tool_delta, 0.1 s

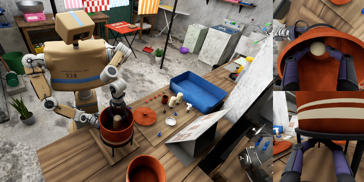R -70 799 553, 90 -17 -41, -41 2 -91, 0, tips 0 -6 145, 0 7 146. L -52 684 546, 0 100 -1, 95 0 -30, 42, tips 0 28 145, 0 -30 146. Base. Camera 907, 6 65 76, 100 -9 0

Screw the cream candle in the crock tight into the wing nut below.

R500500499500500500500t500526484i500464475 L501500500500500513485t500491498i500514497 B500500500
